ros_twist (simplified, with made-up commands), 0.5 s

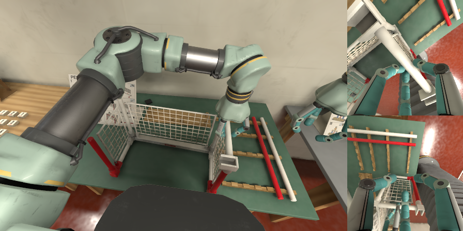R 405 -331 399, -1 0 -100, -90 43 1, 44, tips 0 -30 146, 26 15 146, -26 15 147. L 428 -125 319, -2 -4 -100, -15 -99 5, 17, tips 0 28 147, 3 -7 146, -12 -6 143. Base. Head 8 46. Camera 106 8 715, 68 10 -72, 14 -99 0

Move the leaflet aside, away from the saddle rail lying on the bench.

right_twist: {linear: {x: 0.000, y: 0.000, z: 0.000}, angular: {x: 0.00, y: 0.00, z: 0.00}}
right_gripper: {position: 0.043}
right_thumb: {thumb_x: 0.000, thumb_y: 0.000, thumb_z: 0.000}
right_index: {index_x: 0.000, index_y: 0.000, index_z: 0.000}
right_middle: {middle_x: 0.000, middle_y: 0.000, middle_z: 0.000}
left_twist: {linear: {x: 0.000, y: 0.000, z: 0.000}, angular: {x: 0.00, y: 0.00, z: 0.00}}
left_gripper: {position: 0.046}
left_thumb: {thumb_x: 0.000, thumb_y: 0.008, thumb_z: 0.000}
left_index: {index_x: 0.041, index_y: -0.017, index_z: 0.001}
left_middle: {middle_x: -0.022, middle_y: -0.017, middle_z: 0.004}
cmd_vel: {linear: {x: 0.000, y: 0.000}, angular: {z: 0.000}}
head: {pan: 0.00, tilt: 0.00}
